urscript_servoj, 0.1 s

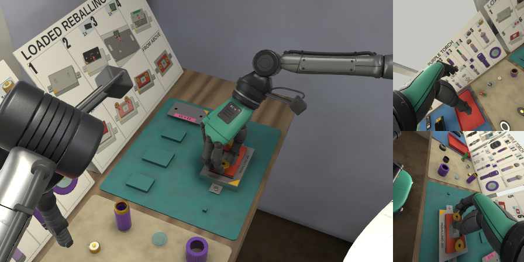R joints 98 89 -99 102 121 -61 -65, 439 -368 871, -1 -1 -100, 40 91 -1, 17, tips 15 31 124, 25 63 126, 6 63 125, -10 40 60, -21 40 54. L joints 108 28 -73 102 67 -98 68, 521 26 1103, 0 0 -100, -100 0 0, 96, tips 15 12 123, 21 -106 124, 4 -106 125, -13 -107 122, -28 -104 102. Torso joints 216. Base. Camera 219 187 1508, 34 -65 -68, -87 -48 3
servoj([1.7107, 1.5487, -1.7350, 1.7732, 2.1130, -1.0564, -1.1308]) # right
rq_move(210) # right
set_thumb([0.015, 0.031, 0.124]) # right
set_index([0.025, 0.063, 0.126]) # right
set_middle([0.006, 0.063, 0.125]) # right
set_ring([-0.010, 0.040, 0.060]) # right
set_little([-0.021, 0.040, 0.054]) # right
servoj([1.8876, 0.4939, -1.2674, 1.7823, 1.1655, -1.7090, 1.1953]) # left
rq_move(0) # left
set_thumb([0.015, 0.012, 0.123]) # left
set_index([0.021, -0.106, 0.124]) # left
set_middle([0.004, -0.106, 0.125]) # left
set_ring([-0.013, -0.107, 0.122]) # left
set_little([-0.028, -0.104, 0.102]) # left
set_torso([0.216])
set_base([0.000, 0.000, 0.0000])

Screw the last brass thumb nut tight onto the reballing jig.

servoj([1.6744, 1.6821, -1.7053, 1.9853, 1.8048, -0.8109, -0.5306]) # right
rq_move(248) # right
set_thumb([0.018, 0.044, 0.120]) # right
set_index([0.023, 0.055, 0.123]) # right
set_middle([0.006, 0.058, 0.123]) # right
set_ring([-0.010, 0.040, 0.059]) # right
set_little([-0.021, 0.040, 0.053]) # right
servoj([1.8911, 0.4928, -1.2661, 1.7816, 1.1665, -1.7115, 1.1948]) # left
set_torso([0.215])
set_base([0.000, 0.000, -0.0003])
